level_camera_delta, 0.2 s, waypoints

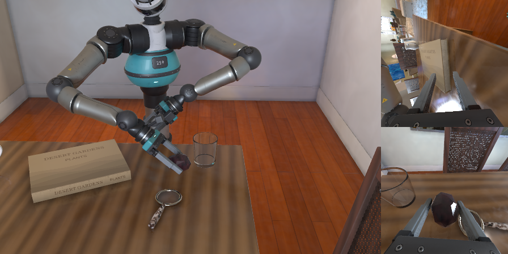R -30 678 1020, 77 60 -21, -25 -1 -97, 64. L -178 664 1206, -75 58 -33, 53 82 24, 43. Camera 1611, 0 47 88, 100 0 0

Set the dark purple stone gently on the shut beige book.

R437492503500509500490 L500500500500500500500
